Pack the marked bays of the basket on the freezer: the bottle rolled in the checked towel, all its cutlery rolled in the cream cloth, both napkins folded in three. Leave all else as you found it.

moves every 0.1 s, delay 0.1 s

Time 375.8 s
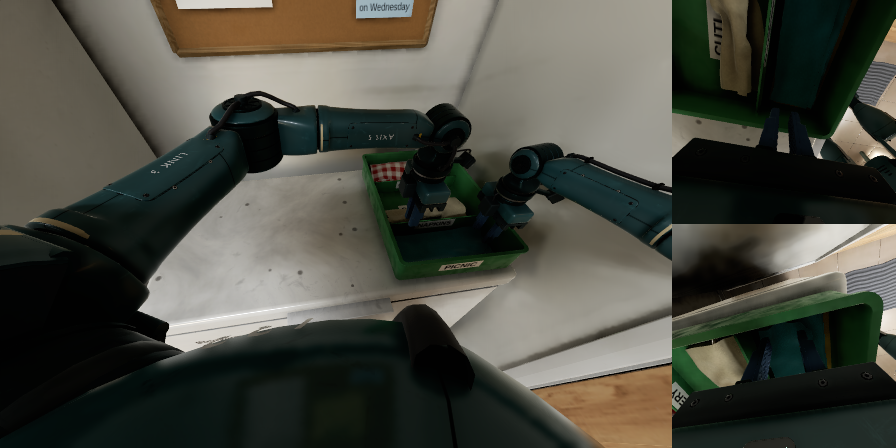C549 R592620345500600500513500401037e609552273 L542599342499600500513500401014e469541328

R500508500
R500505500
hold
hold
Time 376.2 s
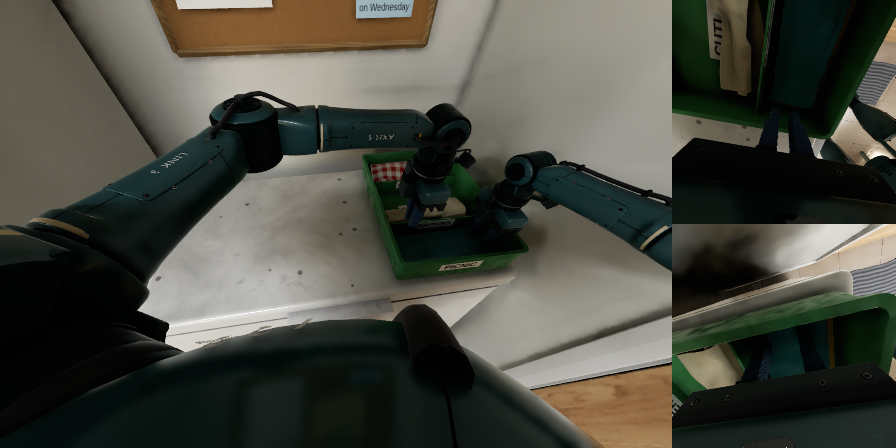C549 R592623345500600500513500401037e609553273 L542599342499600500513500401014e469541328

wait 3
R501501500
R501502500
R500502500
R499502500
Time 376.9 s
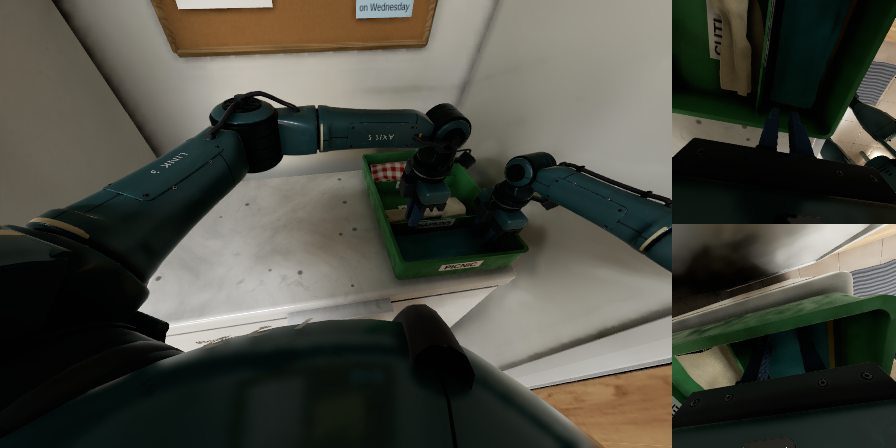C549 R592624345500600500513500401037e609554273 L542599342499600500513500401014e469541328

hold
R500501500
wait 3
R500501500
hold
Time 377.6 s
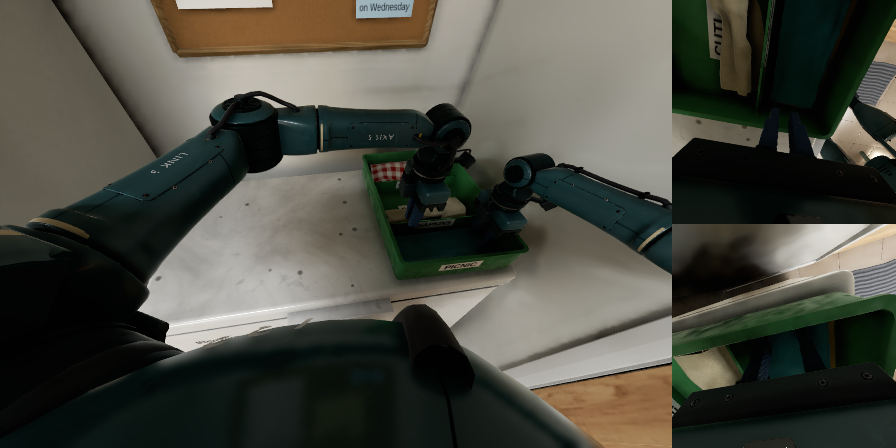C549 R592624345500600500513500401037e609554273 L542599342499600500513500401014e469541328

R500502500
hold
R500502500
hold
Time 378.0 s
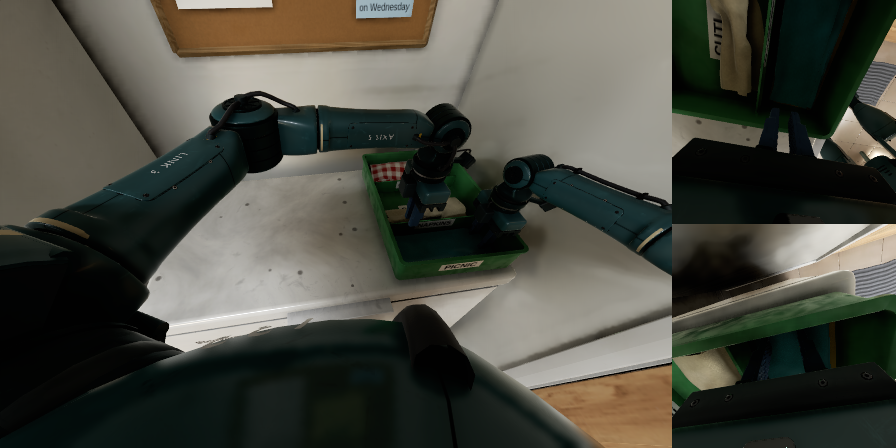C549 R592625345500600500513500401037e609554273 L542599342499600500513500401014e469541328

R500501500
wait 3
R500501500
R500502500
hold
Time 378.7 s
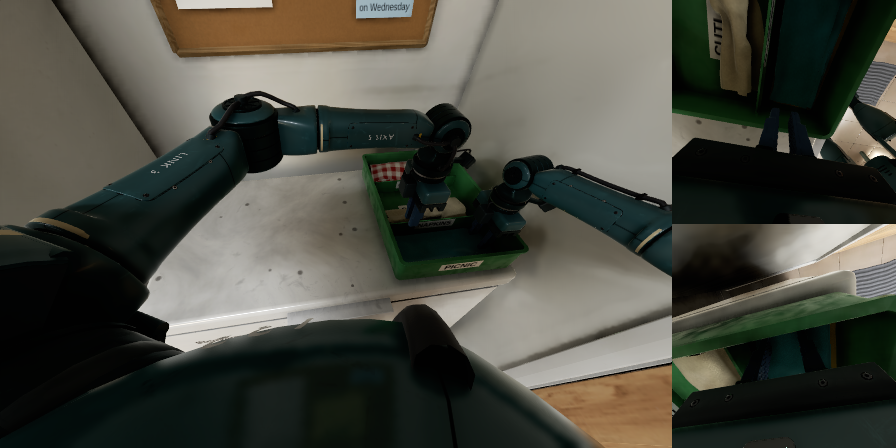C549 R592625345500600500513500401037e608554273 L542599342499600500513500401014e469541328

R500501500
R500502500
hold
hold
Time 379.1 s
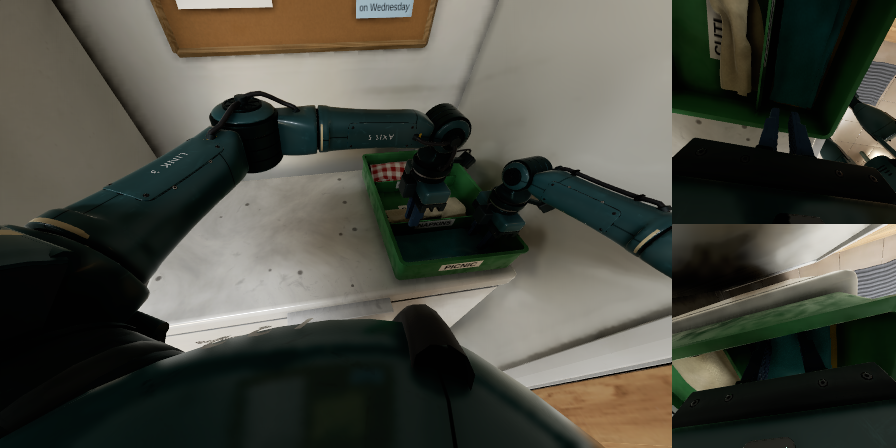C549 R592626345500600500513500401037e608555273 L542599342500600500513500401014e469541328

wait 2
R501501500500500500504
R502501499500500500507
R503500499
R503500499
R503499499
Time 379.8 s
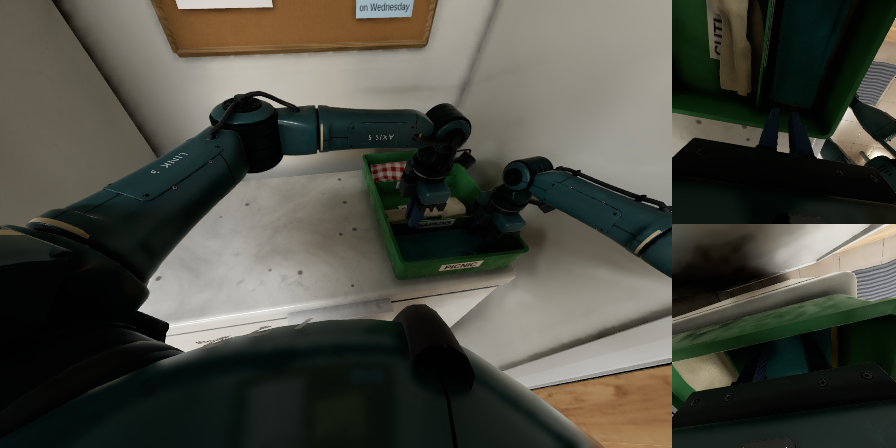C549 R592626345500600500513500401044e609555272 L542599342500600500513500401014e469541328

R502498500
R501494500
R500490500
R499482501
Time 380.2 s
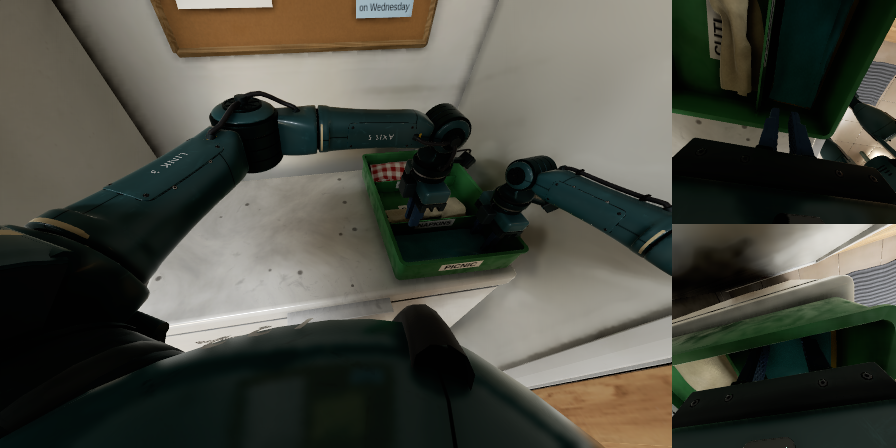C549 R593624344500600500513500401044e609554272 L542599342499600500513500401014e469541328

R498475501
R498466502
R498462503
R499460504
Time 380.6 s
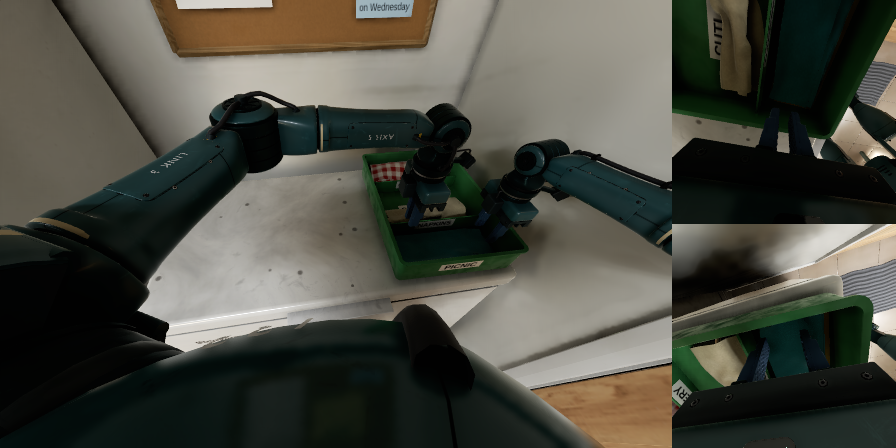C549 R592613345500600500513500401044e611548272 L542599342499600500513500401014e469541328

R499463504
R499477502
R500491501
hold
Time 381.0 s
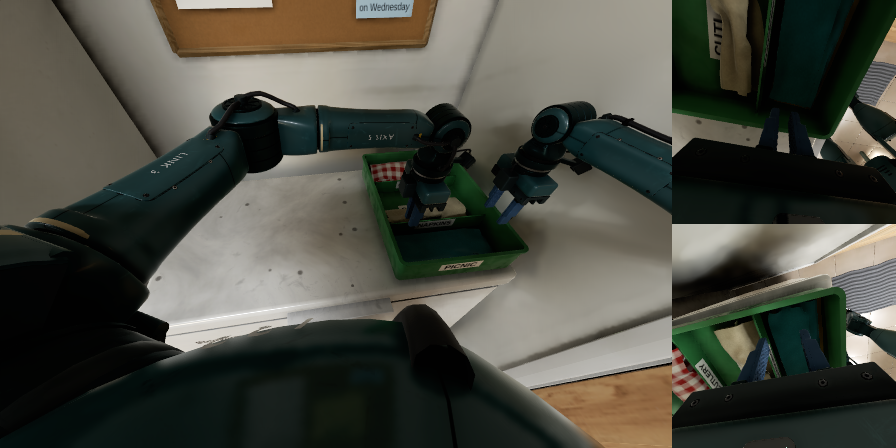C549 R592600346500600500513500401044e611544273 L542599342500600500513500401014e469541328

hold
R498488500501500500510 L498488500501501500518
R497477499501501500521e503486498 L495475500502502500536
R496470498502502500500 L491469499
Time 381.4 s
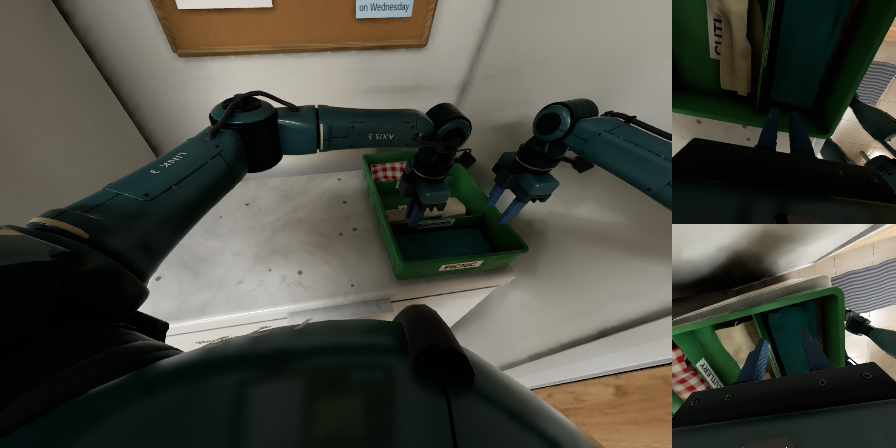C549 R592597346500600501513501401054e611542273 L542596341500600501512501401025e467538329

R495472497502502500514 L489472498502501500534
R494474497502502500500 L487475498502502500500
R493475496502503500506 L486477497502502500524
R493477495502503500500 L483478497502502500500
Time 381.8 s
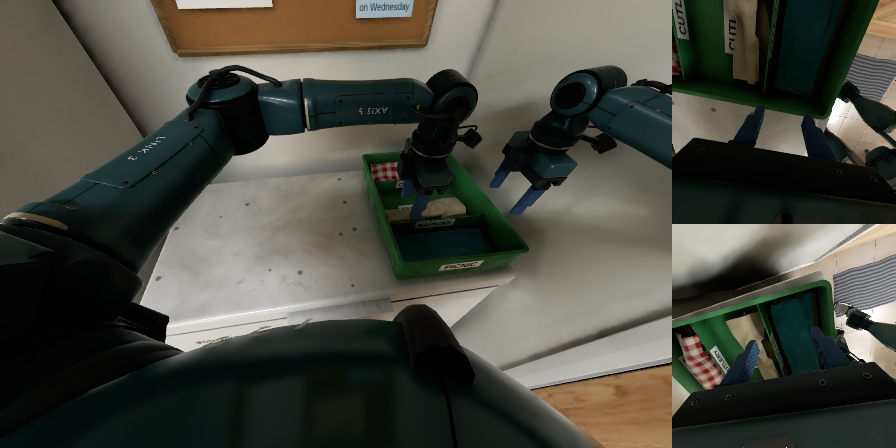C549 R590586345500600504509504401077e613537271 L537584341500600504509504401061e462533330

R492477495502504500506 L480479496502503500514
R491478494502504500500 L477480495502503500500
R490478493502504500506 L475480494502503501507
R489479492502504500500 L472481493502503501500
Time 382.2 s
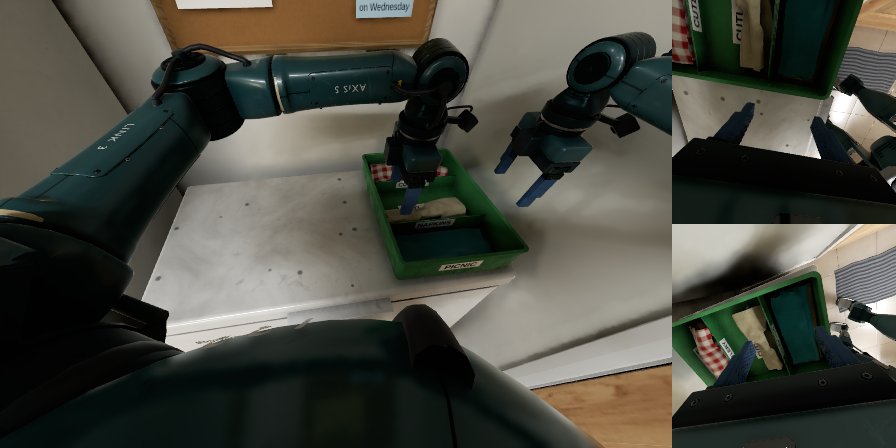C549 R586576343501600507504507400089e614533270 L528576339500600508506508400084e452528331

R488480492502505500507 L469482493501503501508
R487481491502505500500 L466483492501503500500
R486481490502504500506e502489496 L464484491502503500508
R485482489502504500500 L461485490502503500500
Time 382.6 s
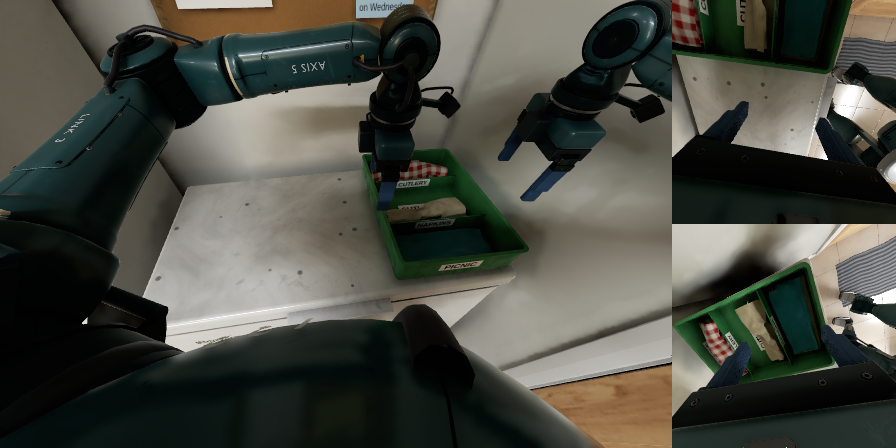C549 R581568339501600510497510401102e615530268 L515568335501599510501510401099e439525330

R485483488502505500506 L459486490502503501507
R484485487502505501500 L456488490502503501500
R484486488502504501500 L457490490502503501500
R489491492502502500500 L473494493
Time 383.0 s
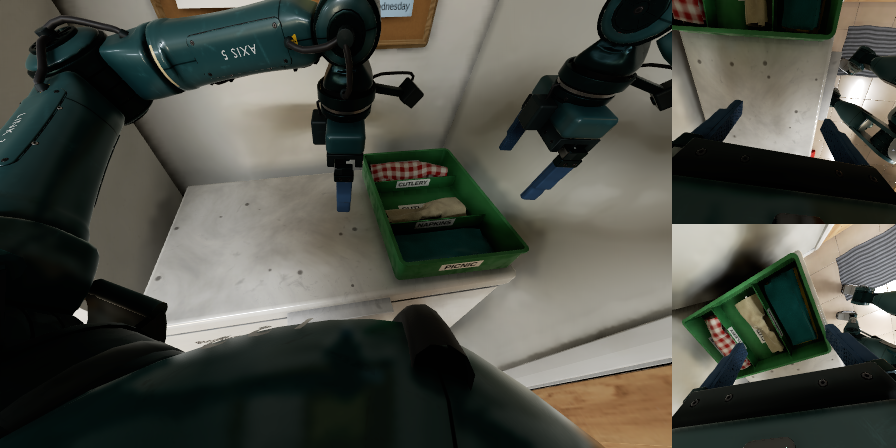C549 R575561334501599513490513401110e615527267 L498563331501599514497514401110e422524326

L490498497
hold
hold
hold
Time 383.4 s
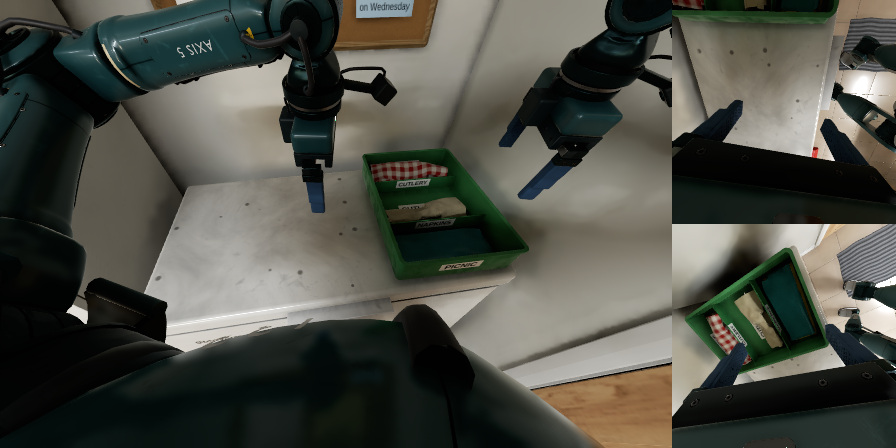C549 R573559333502599514489514402110e615526267 L493562330500599514496514401110e419524325

hold
hold
R500500501
hold
hold
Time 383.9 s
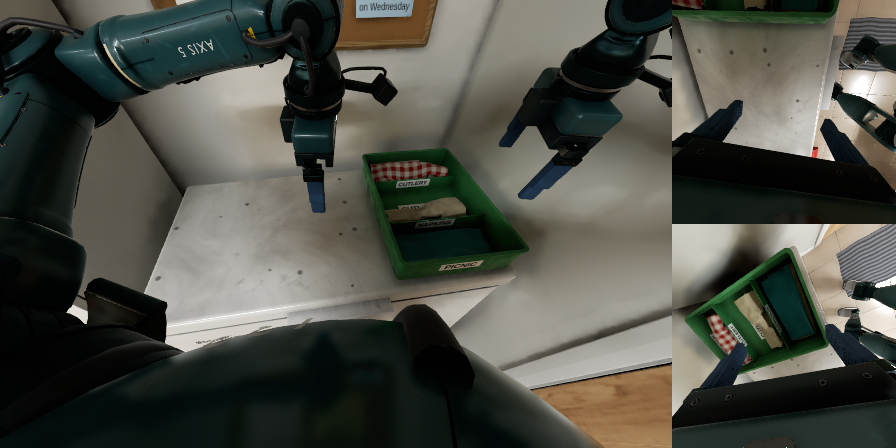C549 R573559333502599514489514402110e615526267 L493562330500599514496514401110e420524326

hold
hold
hold
hold
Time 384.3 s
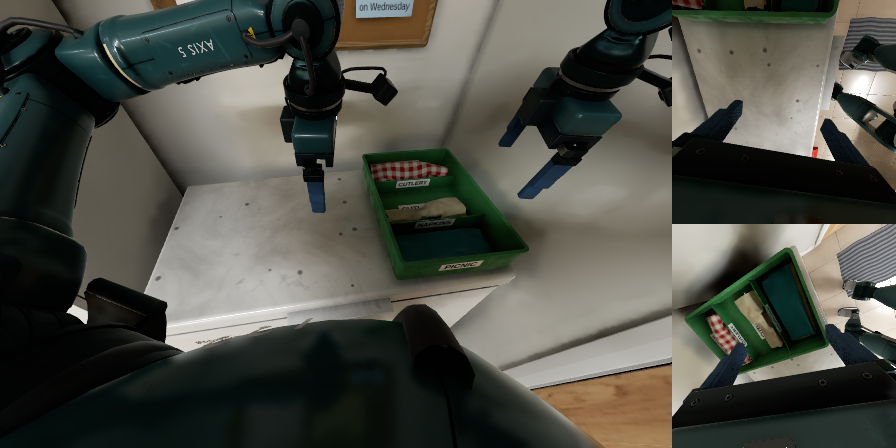C549 R573559333502599514489514402110e615526267 L493562330500599514496514401110e420524326

hold
hold
hold
hold
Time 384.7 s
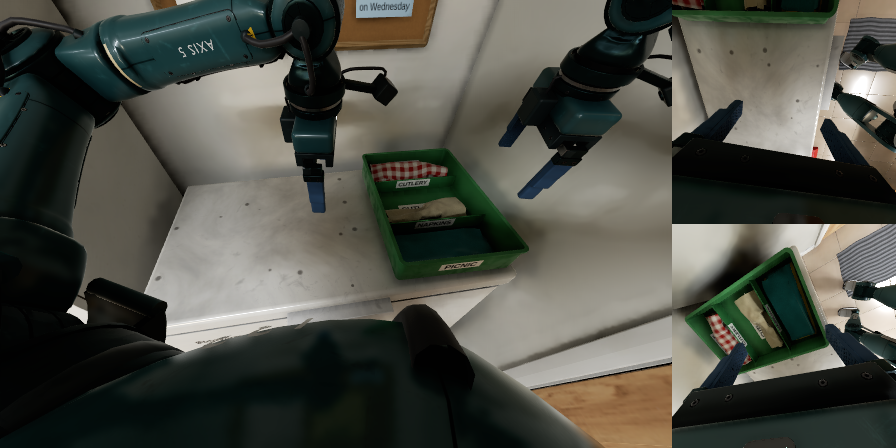C549 R573559333502599514489514402110e615526267 L493562330500599514496514401110e420524326

done
